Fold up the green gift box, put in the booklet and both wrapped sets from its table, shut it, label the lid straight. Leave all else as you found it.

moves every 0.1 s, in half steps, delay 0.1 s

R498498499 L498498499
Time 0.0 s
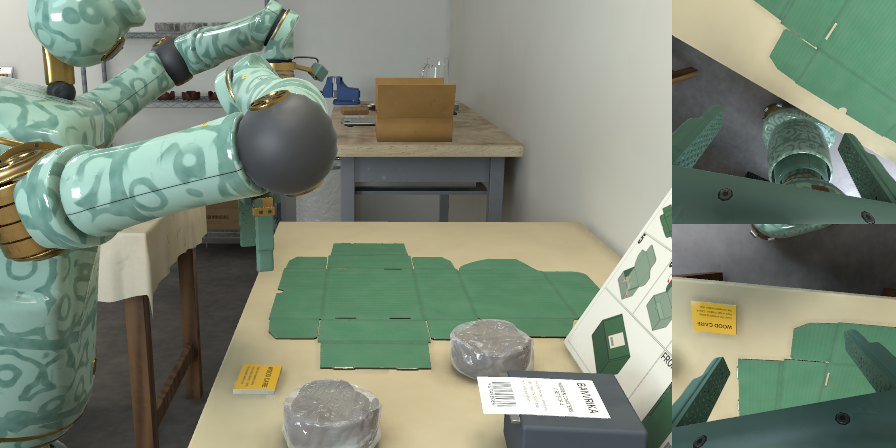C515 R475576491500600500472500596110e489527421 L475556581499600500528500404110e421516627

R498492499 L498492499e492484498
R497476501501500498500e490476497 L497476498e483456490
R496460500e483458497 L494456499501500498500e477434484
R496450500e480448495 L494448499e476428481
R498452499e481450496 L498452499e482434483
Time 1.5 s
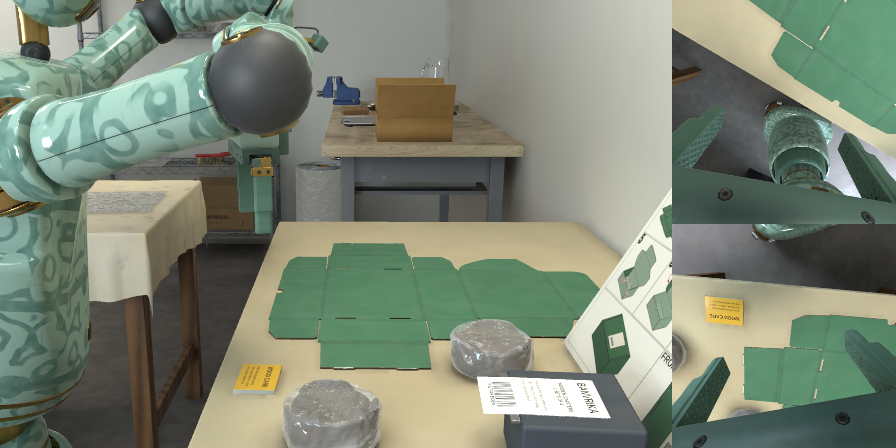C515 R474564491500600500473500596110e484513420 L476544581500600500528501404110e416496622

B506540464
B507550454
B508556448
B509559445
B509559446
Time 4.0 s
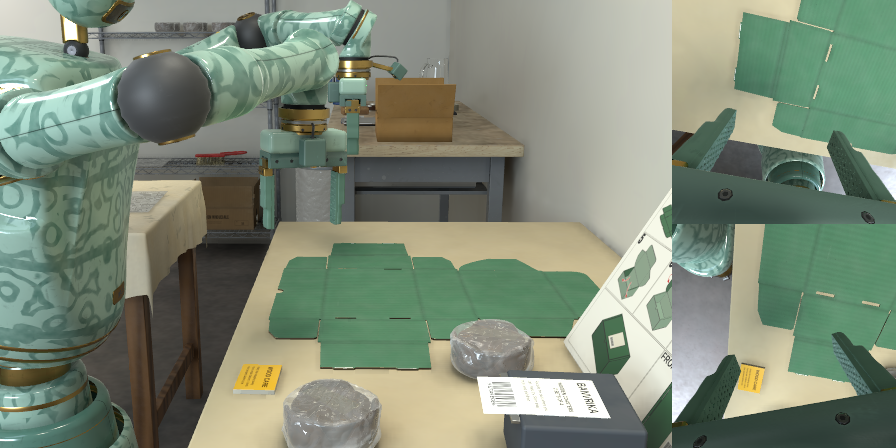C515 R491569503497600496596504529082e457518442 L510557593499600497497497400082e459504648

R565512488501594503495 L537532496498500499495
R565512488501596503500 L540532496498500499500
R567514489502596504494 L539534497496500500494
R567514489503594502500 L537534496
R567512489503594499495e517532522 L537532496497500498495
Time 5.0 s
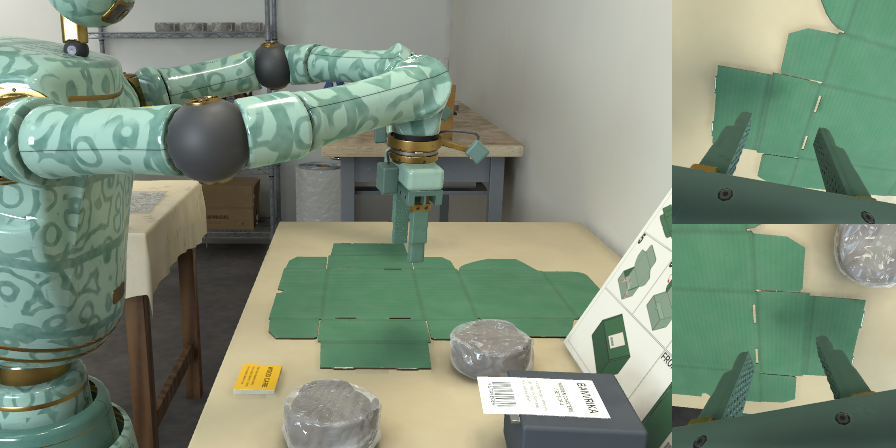C515 R527577496498600509513509401060e466530454 L531576591499600492497492400060e470519637

R515502498501522498500
hold
hold
hold
hold
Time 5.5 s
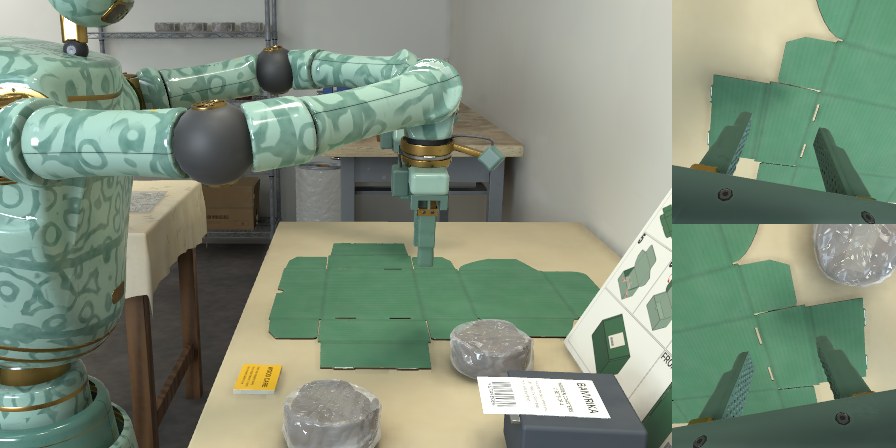C515 R531578495500600509496509400060e467532457 L533578591500600491497491400060e471521635

R497496501
L497496501
hold
R499498502
L500498500
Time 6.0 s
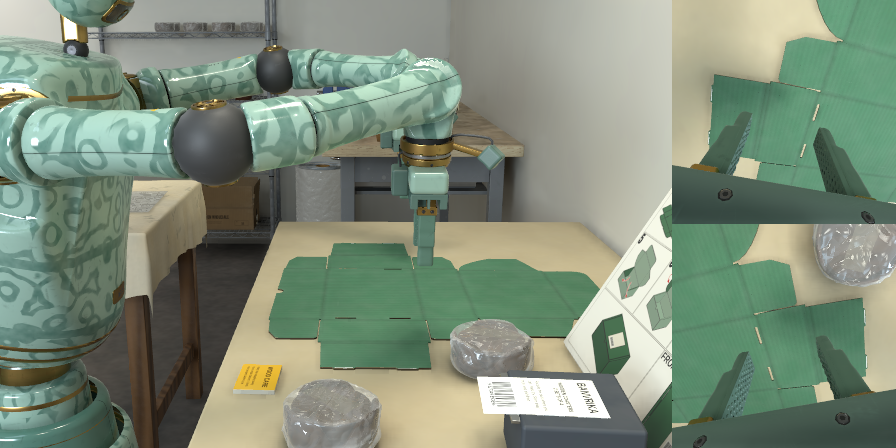C515 R530578495500600509496509400060e467532457 L533577591500600491497491400060e471521635

hold
R507522500 L508520495
R521560501 L525558489
R534592502500502500500 L537588485
R537600501 L540594484
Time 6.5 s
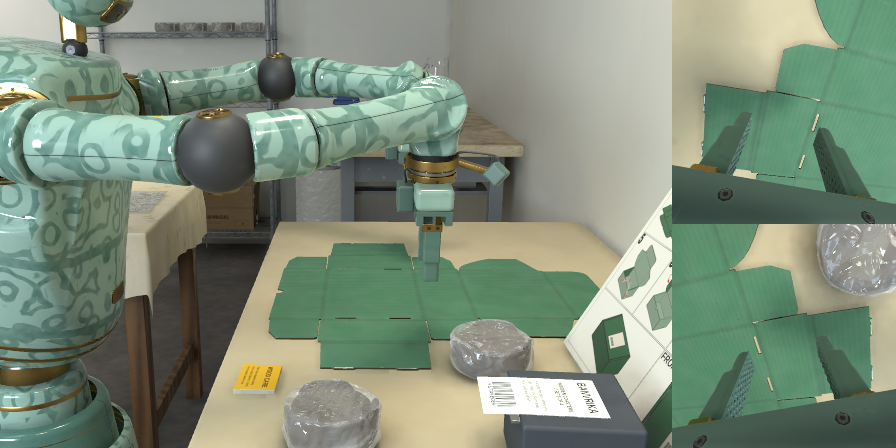C515 R533586495500600509496509400060e468535459 L536585590499600491497491400060e473524632

R531590499 L533584487
R521576501 L525572489
R513560501499502497500 L516558493
R506548501 L506546497
R502532501 L501530498
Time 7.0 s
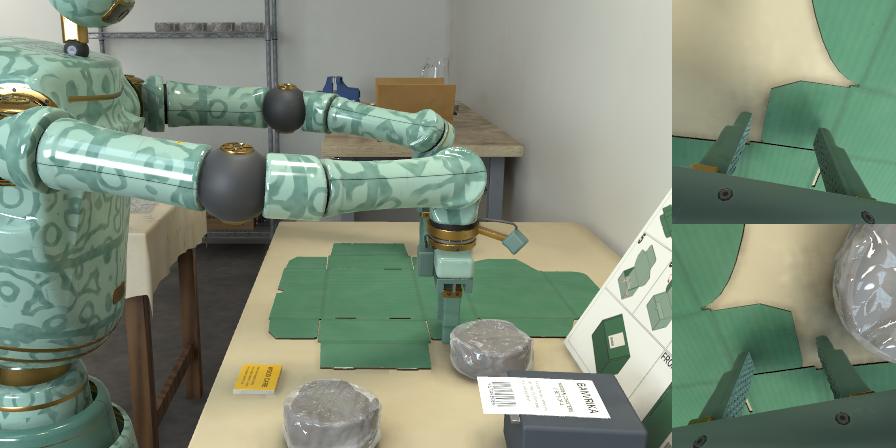C515 R540607495500600509495509401060e471545469 L543605587499600491497491400060e476538619

L501514498
hold
L503508499
hold
R500516504 L503506495
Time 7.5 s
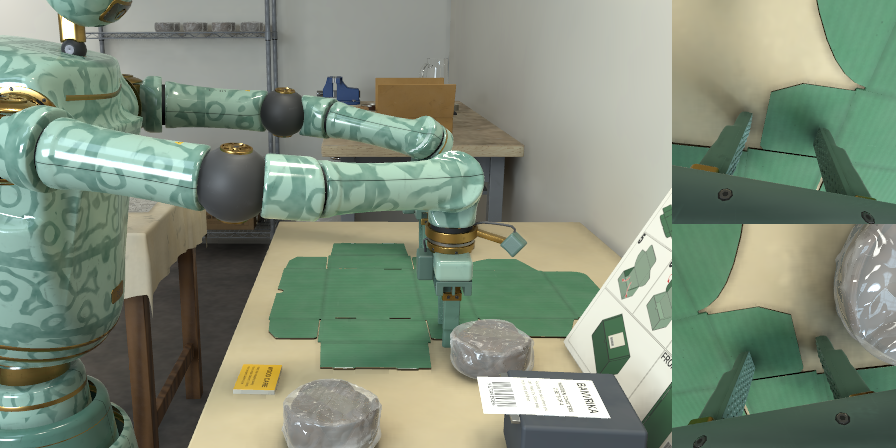C515 R540607495501600507495507400060e471546470 L543607587500600492497492400060e476540617

R499506513 L503502488
R500502519 L502500480
R500500523 L502500478
R499500521 L499500486
hold
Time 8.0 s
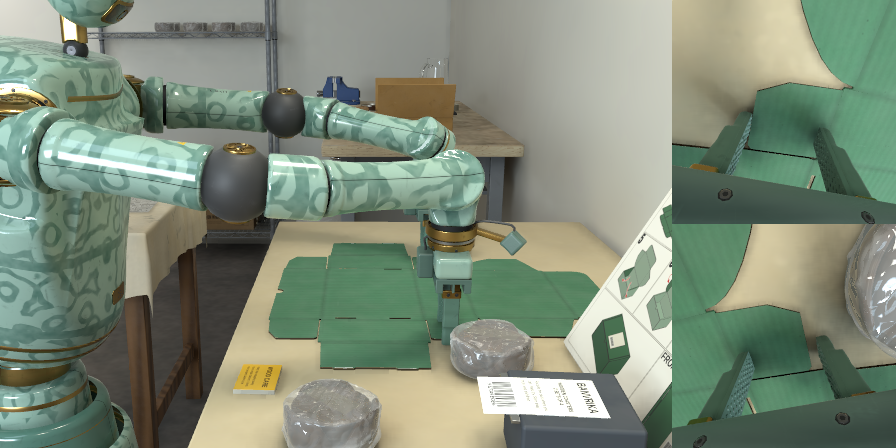C515 R540607498501600507495507400061e471546471 L543607584500600493497493400060e477540615

hold
hold
hold
R500502504 L499500495
R500502507 L500500493
L500500493
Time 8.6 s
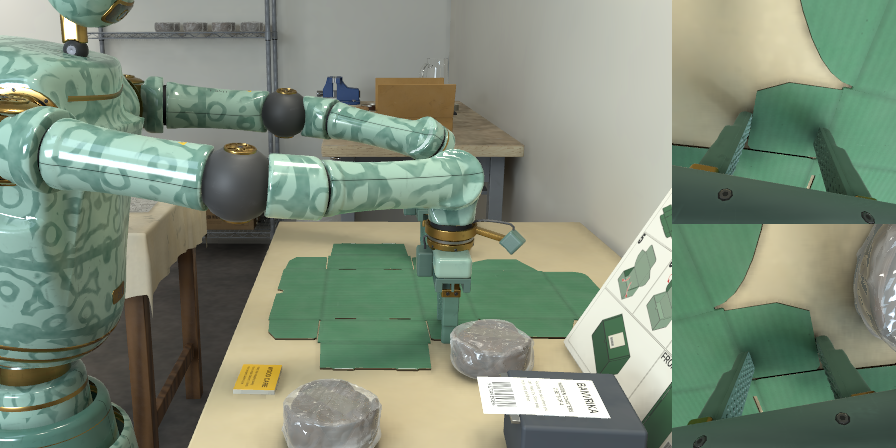C515 R540607499501600508495508400061e471546472 L543607584500600492496492400061e477540615

hold
hold
R500496507 L500494493
R499490509504498500500 L499488490
R498478511510498499500 L497476489491500499500
R497466512514500499500 L496466486484500500500
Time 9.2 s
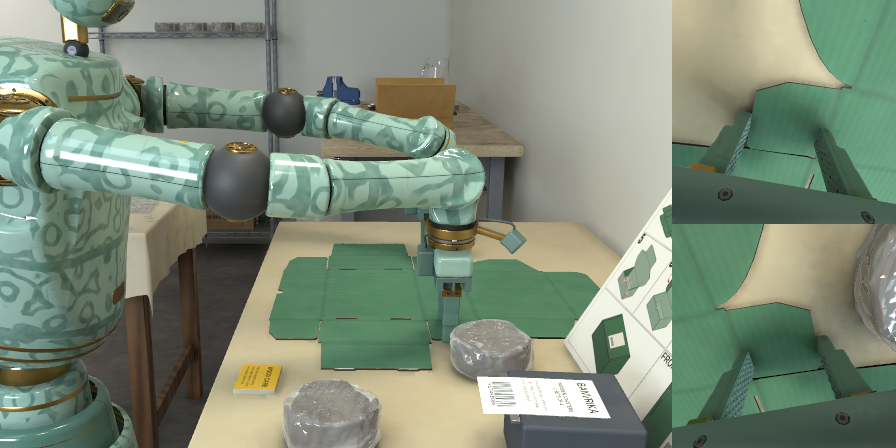C515 R540606499500600508495508400061e471546472 L543606583500600493497493400061e477540615

R499452518523500500500 L497456482477500500500e500480523
R499446525531498499500 L497448473471502502500
R499440537538498499500 L497442461462502501500
R499442546543500498500 L496442451457500502500
R501456554545500499500 L496458444455500501500
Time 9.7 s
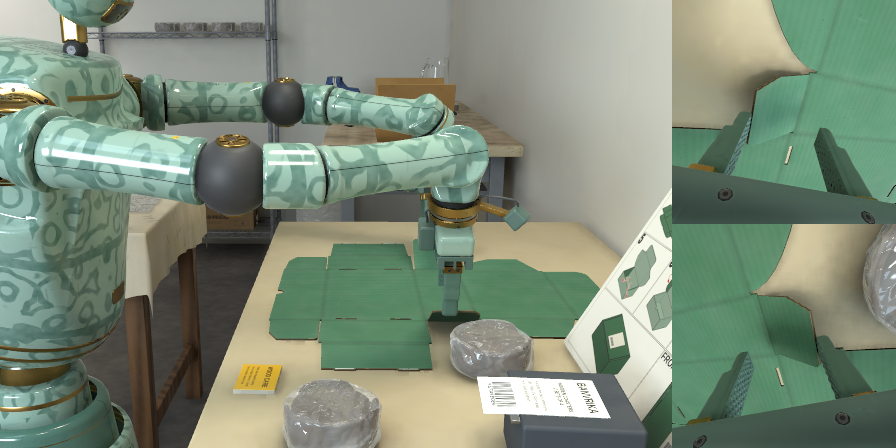C515 R540594502501596527496527404061e470543467 L543594580500596473497473404061e476535621

R500474556542500499500 L497476442458500501500
R500492558533498499500 L498496441466502503500
R501508561525500501500 L496512440475502504500
R503528562515500502500 L497530438
R505536559506500501496 L501536443493500500496
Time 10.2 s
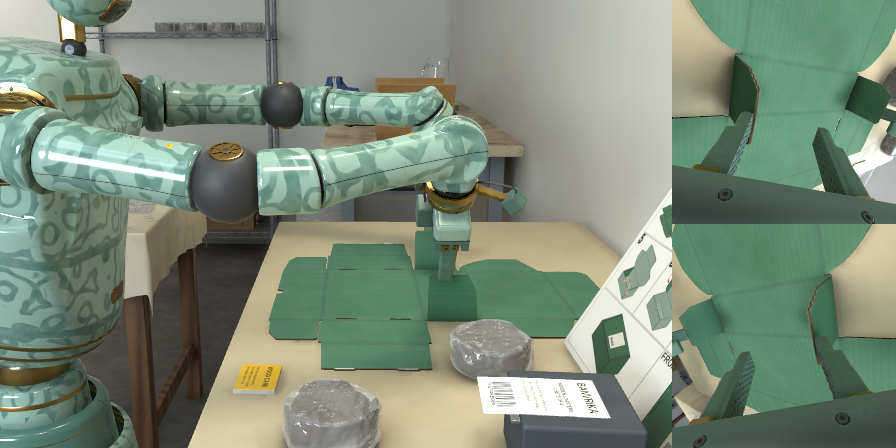C515 R540586516503584555497555417060e470546467 L542586566498584445497445416060e476538622

R499528548503500499500 L497530454
R496534535501500498492 L494536466498498499491
R499542521 L499542478
R501544510 L502542489
R501536503 L501534498
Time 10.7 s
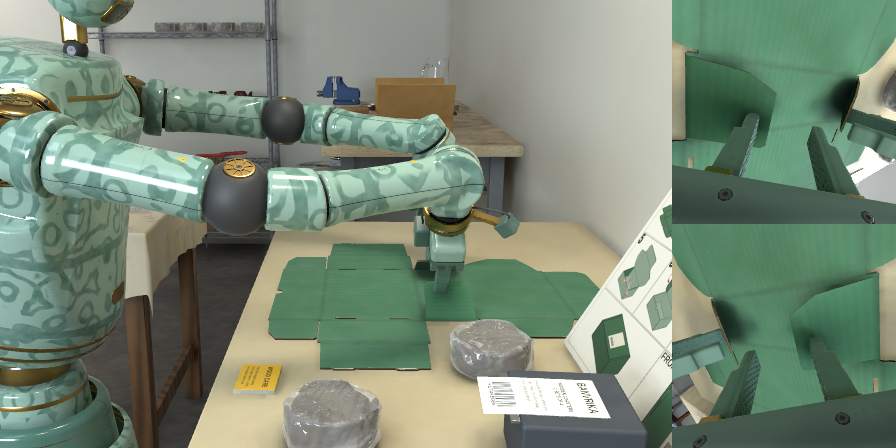C515 R541597527503582557497557418048e471551474 L542597555498582443497443418048e476544614

R500518500500502500504 L498518499501500498504
R498476503493502500500e502492504 L497478498507500500500
R498442503483500501507e509466505 L499444497516500500507
R499414502476498502500 L498414499523500500500
R491414492471500502500 L490414508531500499500
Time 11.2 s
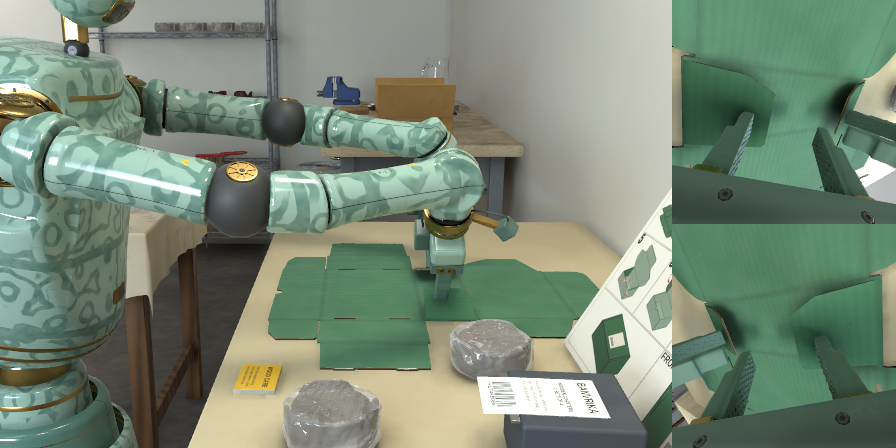C515 R541596528503585553496553415058e471550476 L542596554499585447497447415058e477542613

R466446471472500500500 L470446531529500498500
R440484448476500502500 L443484552523500500500
R428506434480500502500 L431506573521500501500
R428510425481500500503 L433510581518500501503
R438518412483498501500 L444516590515502502500
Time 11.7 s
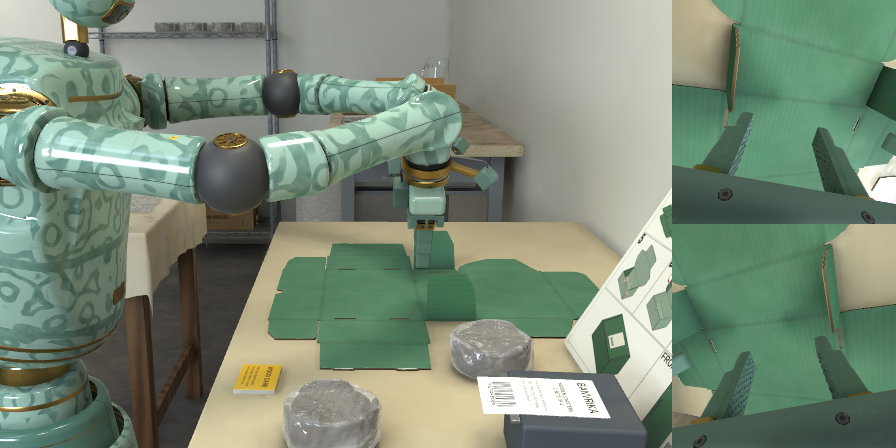C515 R531585519502595532495532406058e470542464 L533585564500595468497468405058e475531626

R452524404486498504500 L456524597513502501500
R461528400489500503500 L467528603513500501500
R464530400489500503500 L471530604511500502500
R465530398490500501500 L471530604511500502500e462502564
R467530399490500501500 L471532604511500502500
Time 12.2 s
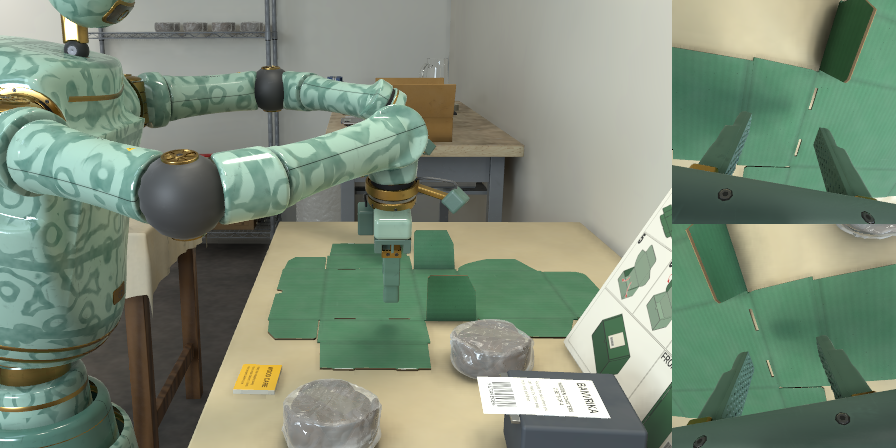C515 R519591495501598520495520402061e459544443 L522590589500598480497480402061e467531647

R473544412487500502500 L478542589513500501500
R484562433486500501500 L487560569513500501500
R493564461488500500500 L497562540511500502500
R496552486493500500500 L498552515506500501500
R499528502 L497530498
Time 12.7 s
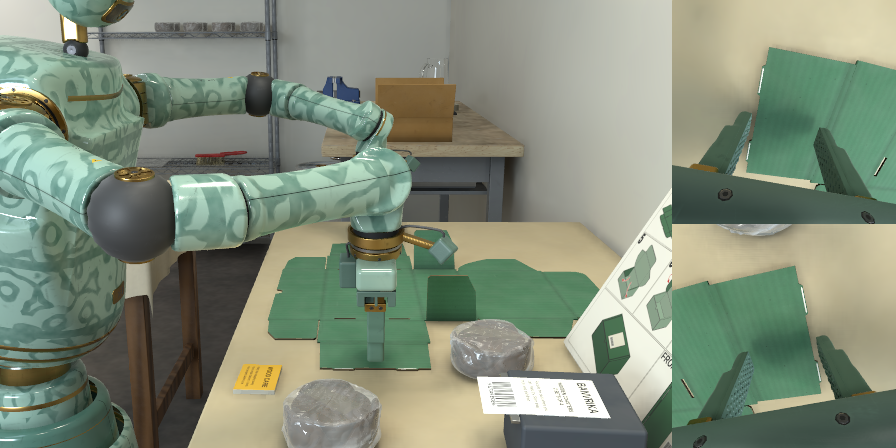C515 R513604475501599510495510401061e450547433 L518603609500600490497490401061e460535657

R498510511 L497510489501500498500
R500504516 L499502483
R500502519 L500502481
R500502516 L501502487
hold
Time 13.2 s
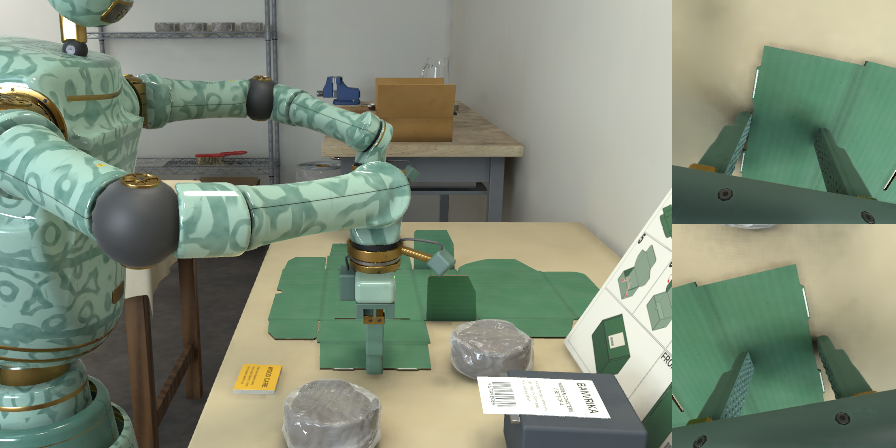C515 R512607476501600507495507400061e451548434 L517607608500600492497492400061e461537655

R500502507 L500502493
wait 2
R500498507 L500498493
R500492507 L501492491
R500482507507500500500 L501482491493500500500
R499472506514500499500 L498472492487500499500
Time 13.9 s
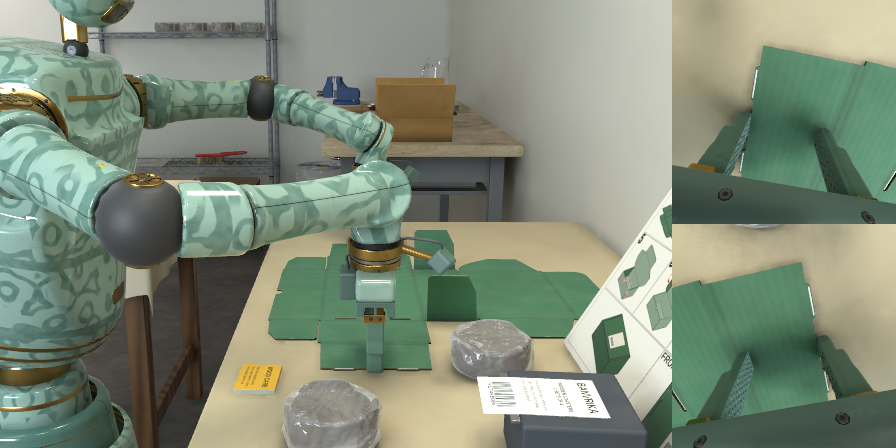C515 R513607477500600507495507400062e452548435 L518607607500600493497493400062e462536655

R498460511519498500500 L495460488481500500500
R497450517522498499500 L497450482478500501500
R500438532522500499500 L499438467477500500500
R499428548524500498500 L497428450474502501500
R501432566526498499500e512500512 L496432432474502501500
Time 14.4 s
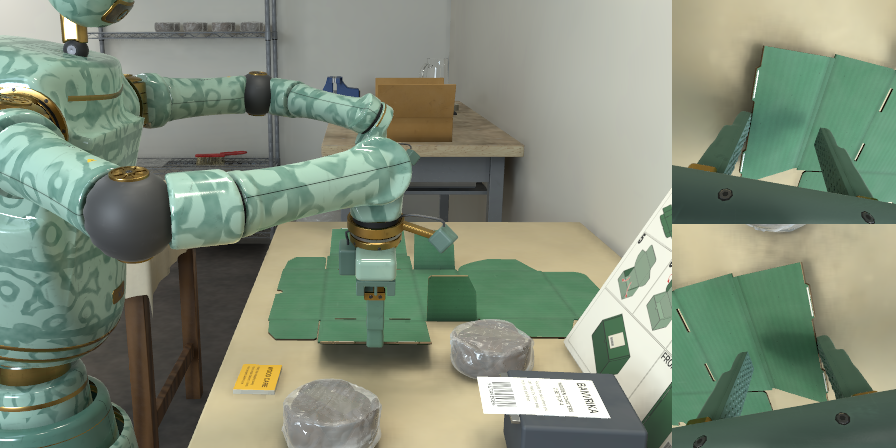C515 R513596479501598521495521402062e450545432 L517596605500598480497480402062e459534658

R500448574523498500500 L496448424477500500500
R501468573523500500500 L495468425478500501500
R501486566522500499500 L496486432478500501500
R500500558519500500500 L498502441479500499500
R500510551516500500500 L498510448482500499500
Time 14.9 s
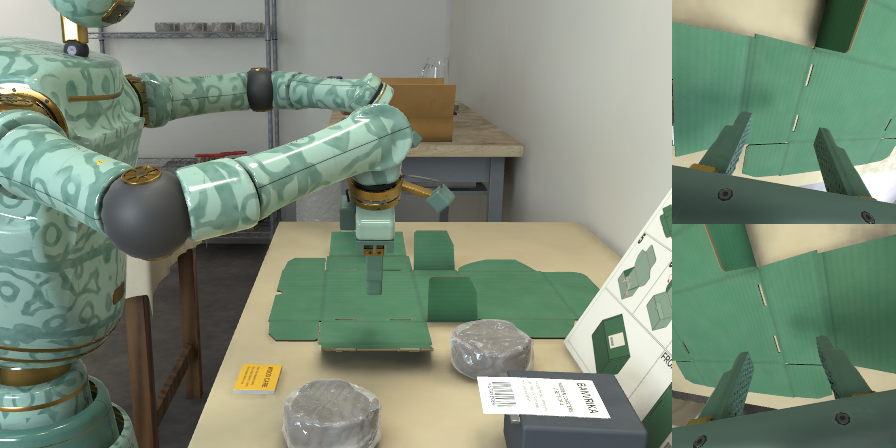C515 R514585496502592539496539408061e453547436 L517585587499592461497461408061e461532655

R501502510504500500500 L499504490497500501500
R498488452487500499500 L499486548514500499500e491474511
R495488418475500499500 L499486583524500498500
R494506413472500500500 L499506588528500500500
R498520420474500501500 L503520581526500499500
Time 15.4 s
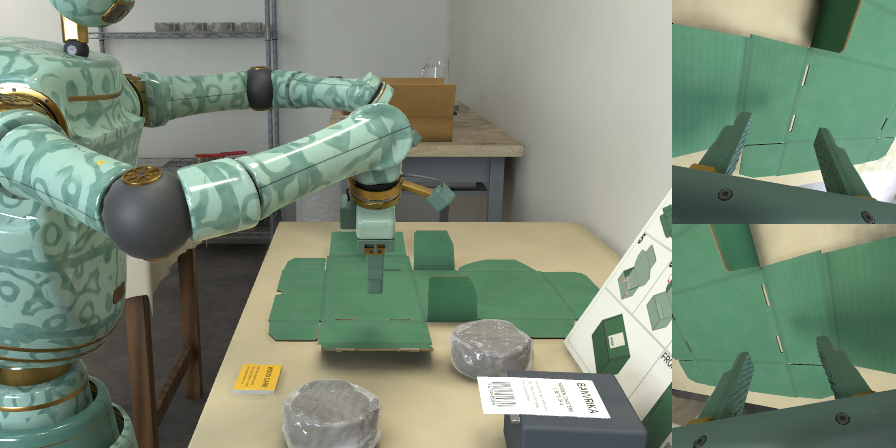C515 R513584493502593537496537407061e453545435 L517584591500593464497464407061e461531656

R498518433477500503500 L502518567523500500500
R463510460483500501500 L466512542516500500500
R419506487488500500500 L420506518512500500500
R392506506491500499500 L392506501510500499500
R391508515493500500500 L391508491507500500500
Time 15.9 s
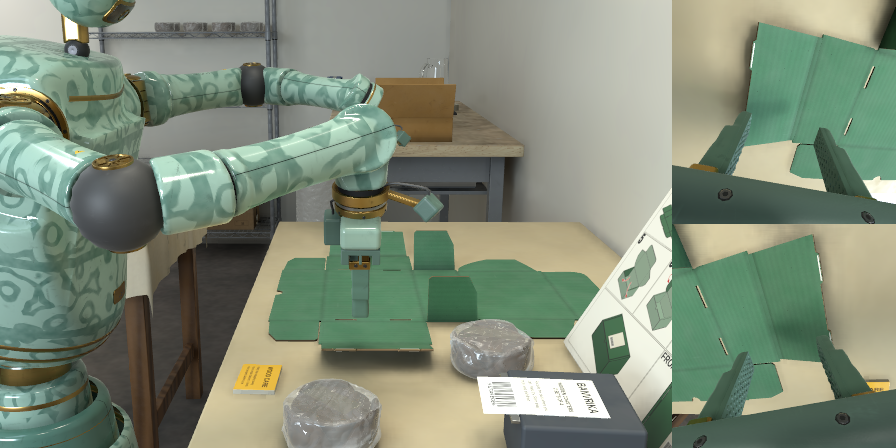C515 R505588480501598520496520402061e446542428 L510588605500598481497481402061e455529663

R417526534492500502500 L415524471508500502500
R452544558492500502500 L447544448508500502500
R480560574491500504500 L475560429508500502500
R494564578492500502500 L488566423509500501500
R498558559493500500500 L493560440507500500500
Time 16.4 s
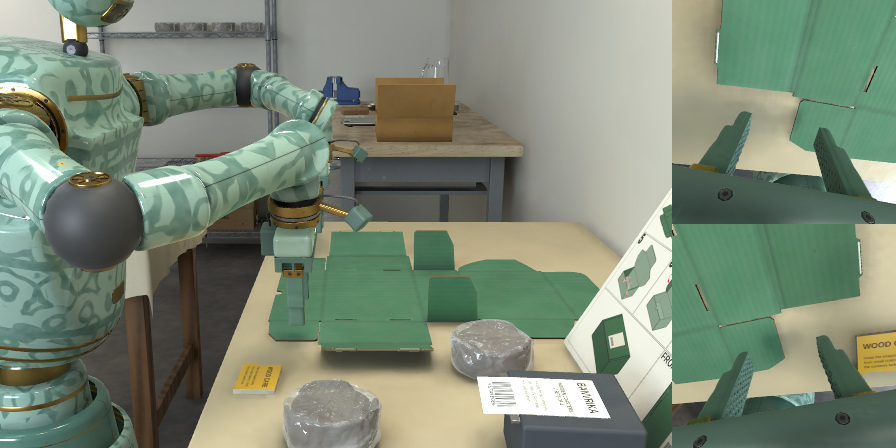C515 R488597491501599512496512401061e444547427 L491597595500599488497488401061e454531663

R498548531 L496548467
R499530518 L499528483
R499510513 L498510487
R500504516 L500504484
R500502516 L500504481
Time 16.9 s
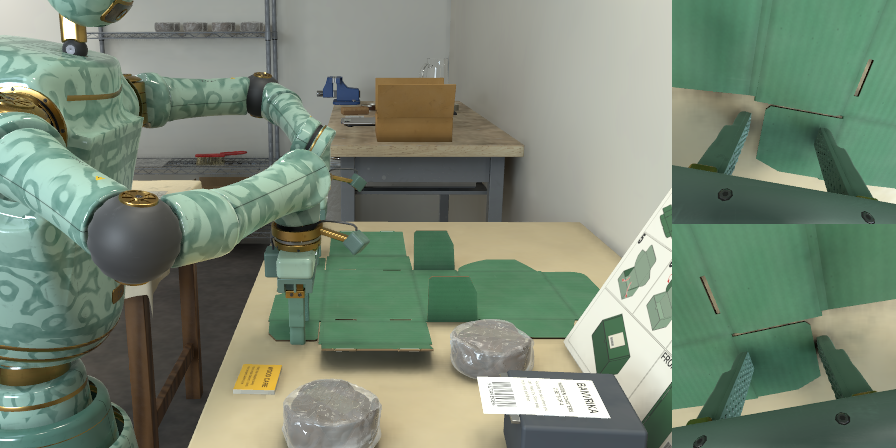C515 R487607500501600508496508400062e450552434 L491607586500600492497492400062e462535655

R501502514 L499504486
hold
hold
R500496507 L501496491
R499488509504500500500 L502490489
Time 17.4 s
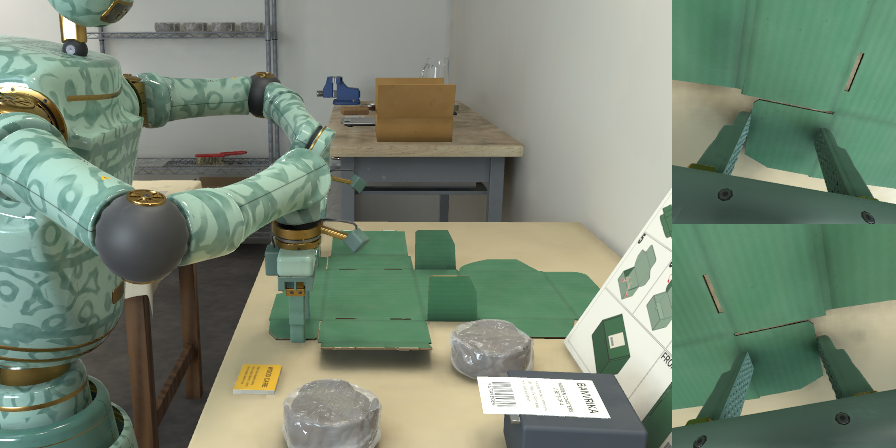C515 R488607501501600507495507400062e451553436 L490607585500600494497494400062e463535653

R498476511510500499497 L500478488488502500500
R497466512517500499500 L496466486484500500497
R499454518524498498500 L495454481477500500500
R499448525531498499500 L496448472468500502500
R501442538539500497500 L496442460460500502500
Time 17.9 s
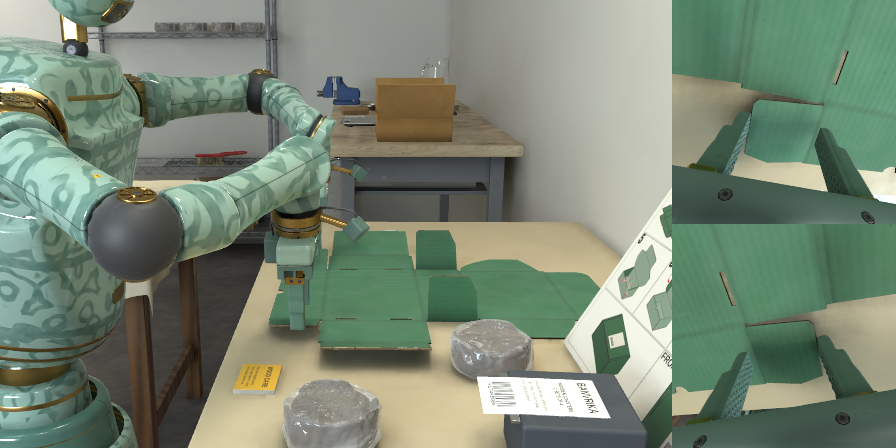C515 R488600502501599515495515401062e449551433 L491601584500599486497486401062e461533656

R500444547545500499500 L495444450454500503500
R501460554545498499500 L494460443454502503500
R501478554542498499500 L495480441457500502500
R501494557536500498500 L496498440464500502500e499528502
R504510560528500500500 L495514437472500504500
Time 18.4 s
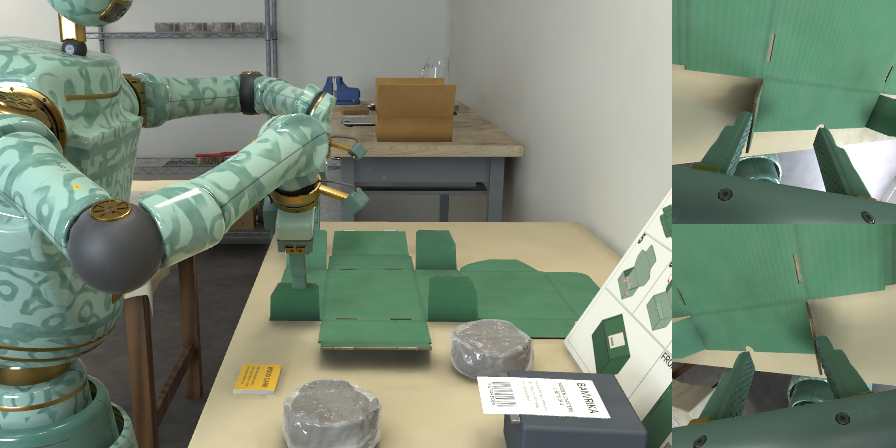C515 R488587513503589546496546412059e446555431 L490586573500589454497454411059e456535662

R503528562518500501500 L497534438484500504500
R505536559509500501496 L501536443490500501496
R500530547 L497530454
R497536536501500498492 L495534465497500498492
R499540521 L498540480
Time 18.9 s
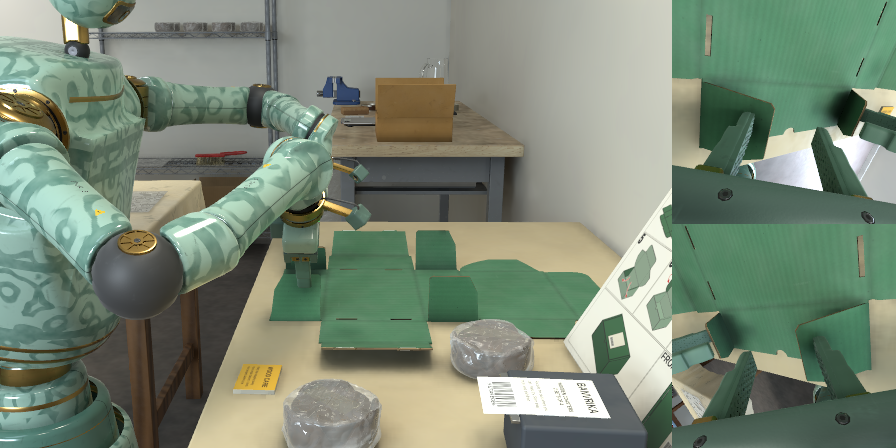C515 R489593527502582557497557418056e449564438 L490593558498582443497443418056e461541655

R501540510 L501542491
R501534503 L501534498
R500518500500502500504 L500518500503498499504
R499478502493502500500 L499482497509498501500
R498442503483500501509 L498446496516500500509
